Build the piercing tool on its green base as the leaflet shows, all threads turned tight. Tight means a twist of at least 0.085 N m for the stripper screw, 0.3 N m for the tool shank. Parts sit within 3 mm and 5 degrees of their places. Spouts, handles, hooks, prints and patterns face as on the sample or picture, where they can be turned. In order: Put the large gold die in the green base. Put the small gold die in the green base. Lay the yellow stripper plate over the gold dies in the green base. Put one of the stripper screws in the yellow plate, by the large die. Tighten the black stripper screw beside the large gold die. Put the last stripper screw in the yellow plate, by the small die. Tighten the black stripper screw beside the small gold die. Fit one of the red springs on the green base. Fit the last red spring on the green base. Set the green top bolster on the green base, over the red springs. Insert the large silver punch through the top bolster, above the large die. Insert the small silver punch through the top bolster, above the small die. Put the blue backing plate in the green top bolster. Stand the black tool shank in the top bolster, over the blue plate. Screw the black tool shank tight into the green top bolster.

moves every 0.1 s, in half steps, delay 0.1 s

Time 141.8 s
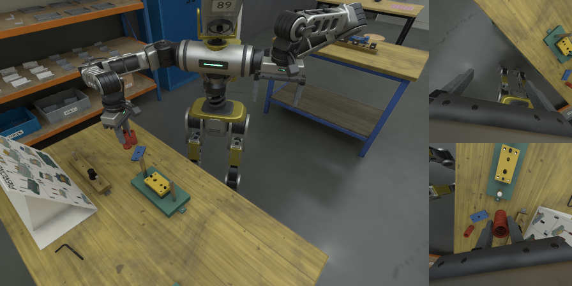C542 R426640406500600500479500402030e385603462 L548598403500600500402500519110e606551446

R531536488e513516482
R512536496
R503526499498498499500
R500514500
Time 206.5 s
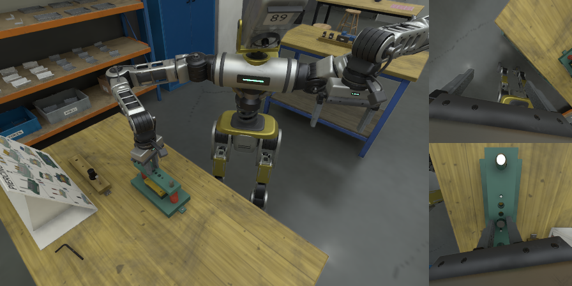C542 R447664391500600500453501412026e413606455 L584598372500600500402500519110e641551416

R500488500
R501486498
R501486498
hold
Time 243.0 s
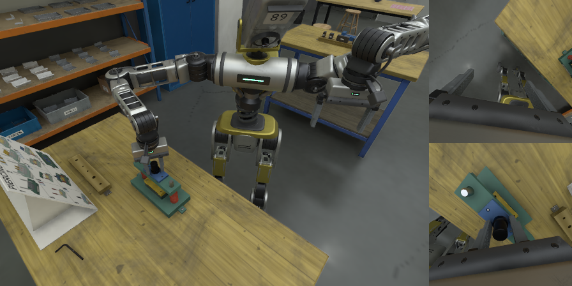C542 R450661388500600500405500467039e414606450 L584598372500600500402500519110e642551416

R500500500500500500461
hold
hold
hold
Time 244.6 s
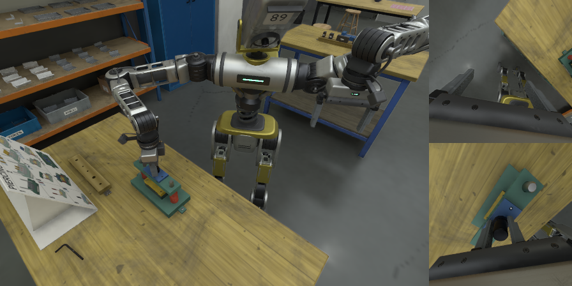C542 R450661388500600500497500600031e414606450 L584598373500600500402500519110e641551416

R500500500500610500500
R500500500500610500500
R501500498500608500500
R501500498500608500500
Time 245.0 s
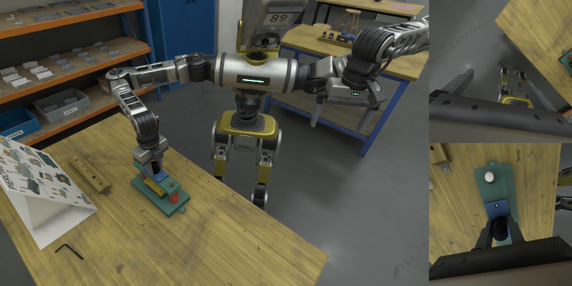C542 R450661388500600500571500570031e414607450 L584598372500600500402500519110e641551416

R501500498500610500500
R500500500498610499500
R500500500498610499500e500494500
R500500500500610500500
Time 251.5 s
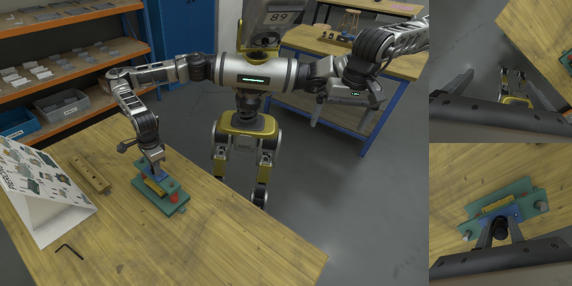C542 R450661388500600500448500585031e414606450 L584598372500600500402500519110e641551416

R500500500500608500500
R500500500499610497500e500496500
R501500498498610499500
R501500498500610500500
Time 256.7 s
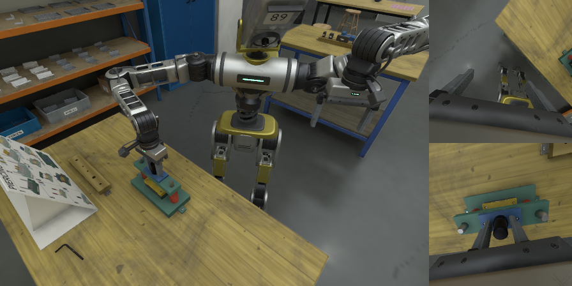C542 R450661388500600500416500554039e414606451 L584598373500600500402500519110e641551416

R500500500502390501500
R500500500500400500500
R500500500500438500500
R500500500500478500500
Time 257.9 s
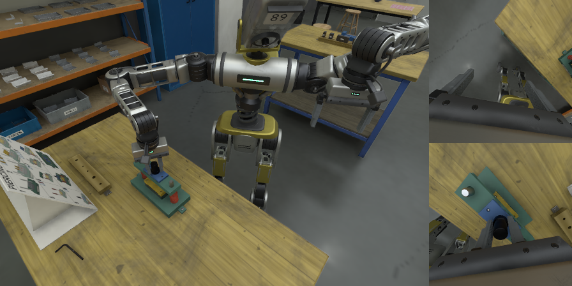C542 R450661388501600500405500469031e414606450 L584598372500600500402500519110e641551416

R500500500500604500500e499496502
R500500500500608500500
R500500500500610500500
R500500500500610500500
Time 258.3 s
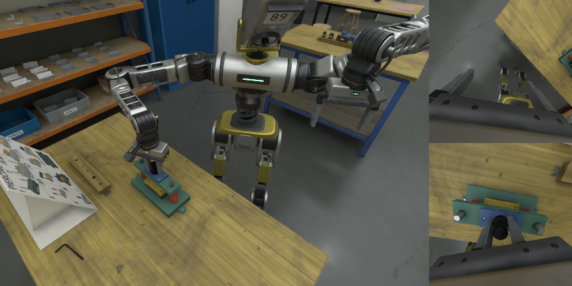C542 R450661388500600500408500540031e414606450 L584598372500600500402500519110e641551416

R500500500500610500500
R500500500500610500500
R500500500500608500500e499498502
R500500500501608498500
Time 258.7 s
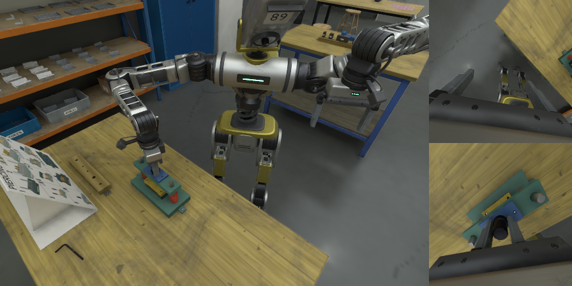C542 R450661388500600500467500594031e414607451 L584598372500600500402500519110e642551416

R501500498501610498500
R501500498500610500500
R501500498498610499500
R501500498498610499500e498498503
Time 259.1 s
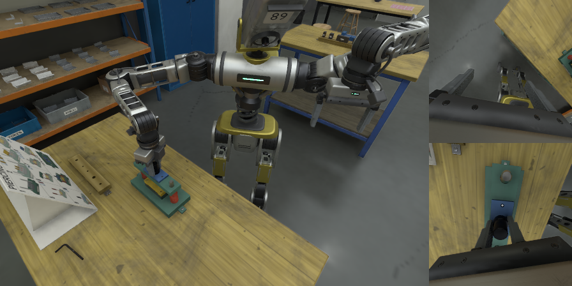C542 R450661388500600500537500593031e414607450 L584598373500600500402500519110e642550416

R501500498498608499500
R501500498498608499500
R501500498498610499500
R501500498498610499500
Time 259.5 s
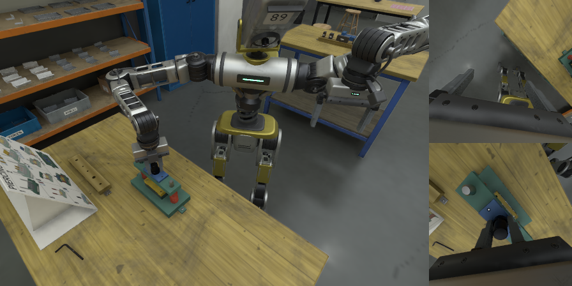C542 R450661388500600500593500536031e414607450 L584598372500600500402500519110e641551416

R499500497498610499500e498496503
R499500497498608499500
R499500497498608499500
R499500497498610499500
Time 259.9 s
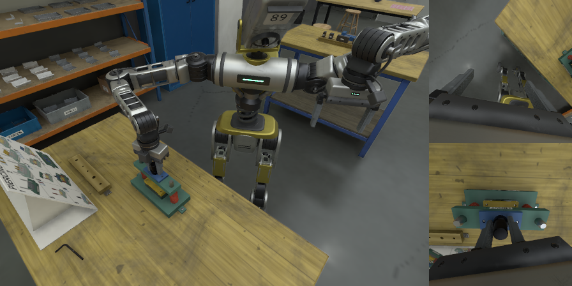C542 R450662388500600501585500447031e414607450 L584598373500600500402500519110e641551416

R498500499498610499500
R498500499498610499500
R498500499498610499500
R498500499498610499500e500494500
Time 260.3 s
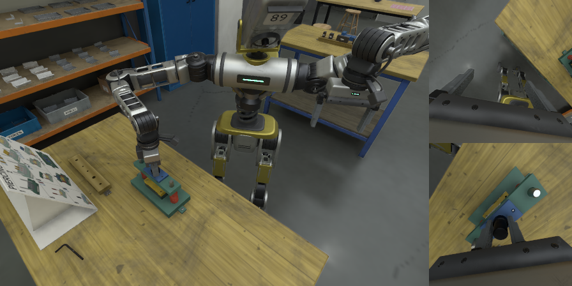C542 R450662388500600501529501404031e414608450 L584598372500600500402500519110e641551416

R498500499498610499500
R498500499500606500500
R504500498500570500500
hold
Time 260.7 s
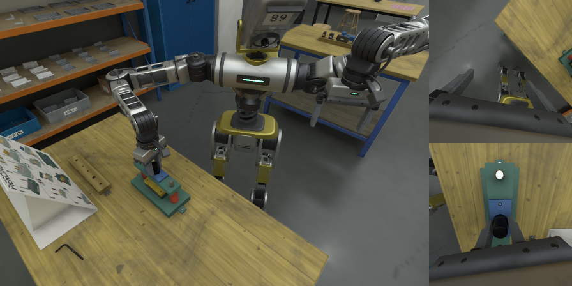C542 R450662389500600500445500417032e414608451 L584598373500600500402500519110e641551416

hold
hold
R499500497498506499511
hold
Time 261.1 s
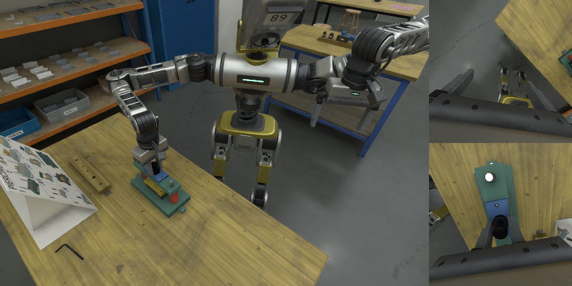C542 R450662388500600501436500423031e414608450 L584598373500600500402500519110e641551416

hold
hold
hold
hold
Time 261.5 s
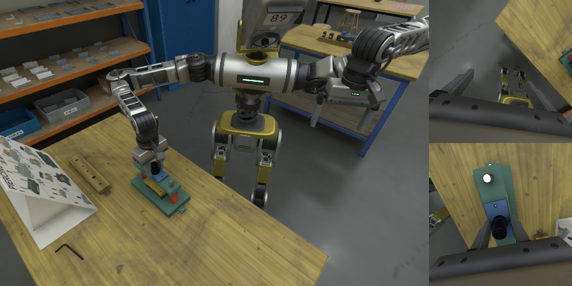C542 R450662388501600500434500425042e414608451 L584598372500600500402500519110e641551416

R502490501
R502476501
R500454500
R501436503
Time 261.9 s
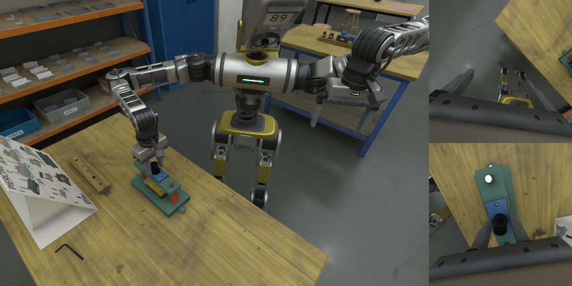C542 R450658388501600500434500425042e414607451 L584598372500600500402500519110e641551416

R504422512
R508416521500500500540
R511422525502500501540
R512434526502500501540
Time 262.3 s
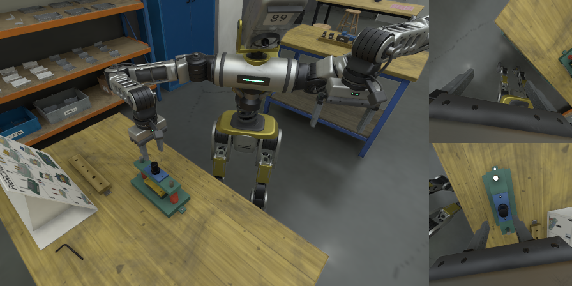C542 R451641391500600499434500425066e413603451 L584598372500600500402500519110e641551416

R509454520
R506472513
hold
R500498500
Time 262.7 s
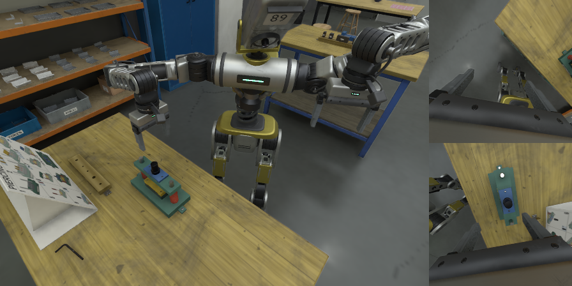C542 R453632395500600500434500425090e413600450 L584598372500600500402500519110e641551416

hold
R500500500
hold
hold
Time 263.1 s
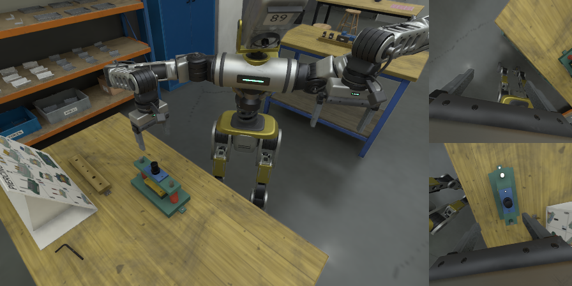C542 R453632395500600500434500425090e413600450 L584598372500600500402500519110e641551416

hold
hold
hold
hold
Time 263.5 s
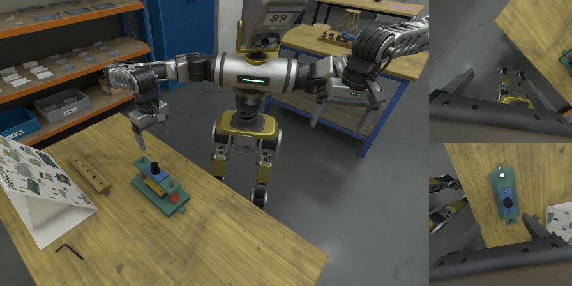C542 R453632395500600500434500425090e413600450 L584598372500600500402500519110e641551416

hold
hold
hold
hold
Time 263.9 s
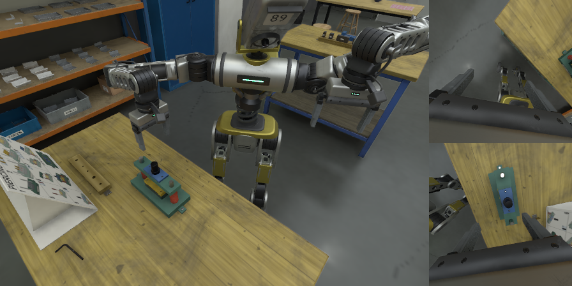C542 R453632395500600500434500425090e413600450 L584598372500600500402500519110e641551416

done
